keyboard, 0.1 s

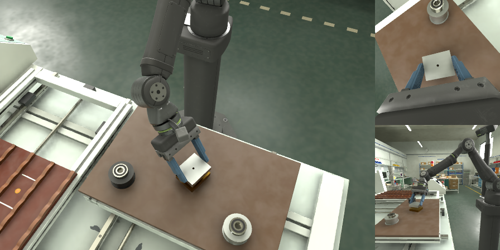R 17 694 373, 45 78 -44, -70 0 -71, 69. Camera 744, 0 81 59, 100 0 0

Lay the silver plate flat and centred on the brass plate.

> f4 x10
